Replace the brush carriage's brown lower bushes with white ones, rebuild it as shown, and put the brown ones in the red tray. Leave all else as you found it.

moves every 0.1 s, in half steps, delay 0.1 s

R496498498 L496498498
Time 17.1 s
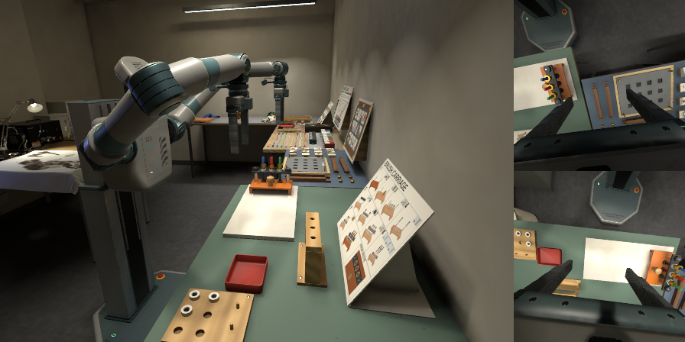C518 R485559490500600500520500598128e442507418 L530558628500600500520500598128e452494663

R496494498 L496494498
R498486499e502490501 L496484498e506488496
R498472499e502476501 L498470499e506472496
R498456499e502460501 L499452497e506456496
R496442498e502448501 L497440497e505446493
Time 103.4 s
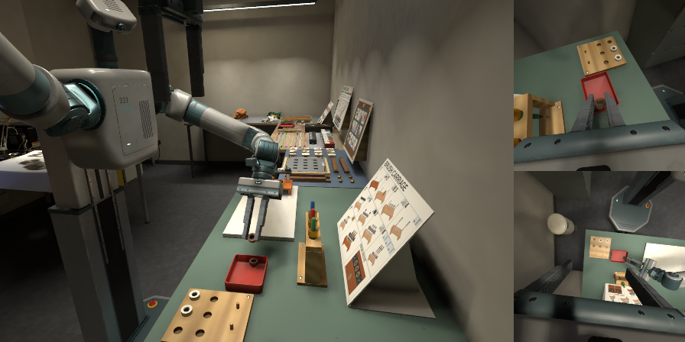C518 R467510380500600500521500598128e403472332 L493613427480581445406500534025e497564549

L496536483
hold
hold
hold
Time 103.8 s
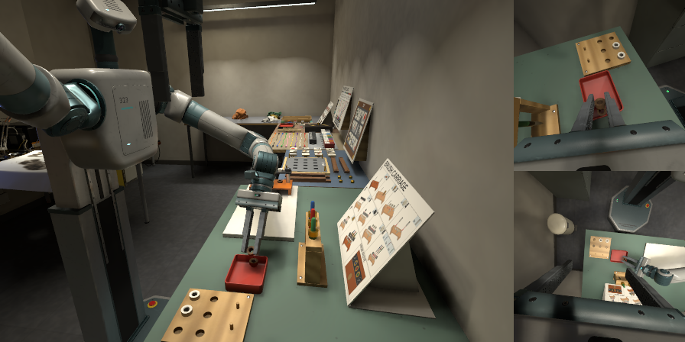C518 R467510380500600500521500598128e403472332 L492620423481581444406500533025e495569545

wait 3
L500498504
L500498506
hold
hold
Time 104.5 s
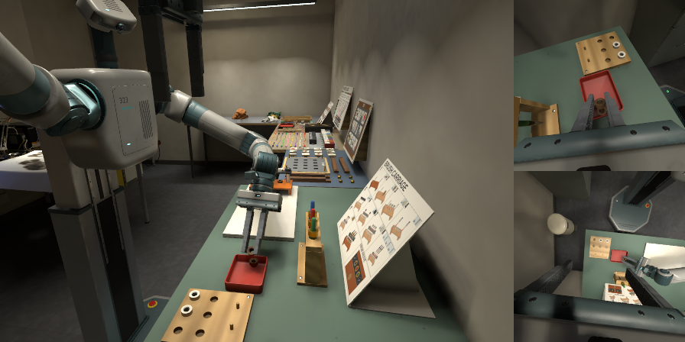C518 R467510380500600500521500598128e403472332 L492620424481581444406500533025e495569545

hold
hold
L489502491
L480506479
L472518469
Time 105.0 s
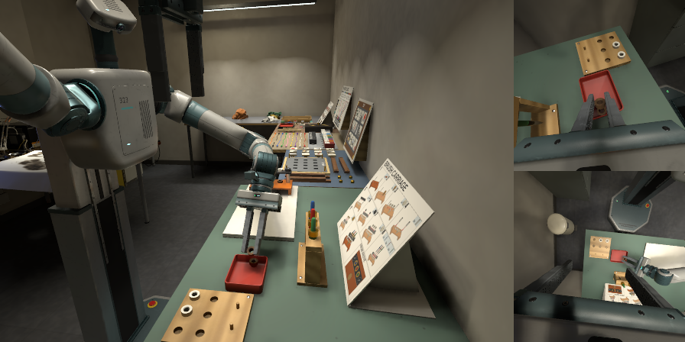C518 R467510380500600500521500598128e403472332 L492620424481581444406500533025e495569546

L470528466
L476538475
L484542487
L491540496
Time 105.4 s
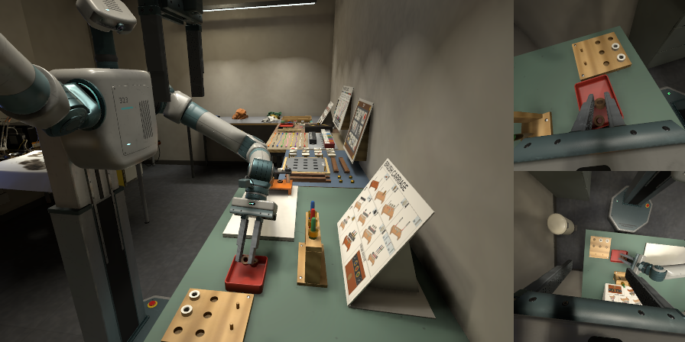C518 R467511380500600500521500598128e403472332 L488625418480581445406500533025e493572541

L496532500
L497522501
hold
hold
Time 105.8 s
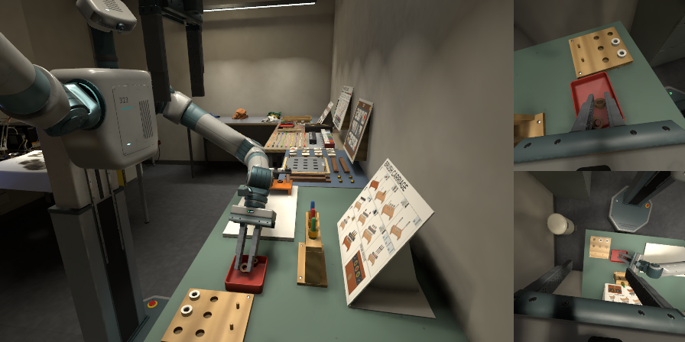C518 R467510380500600500521500598128e403472332 L487630418481581444406500533025e491575540

hold
hold
L498496504500500500510
L499496502500500500503
hold
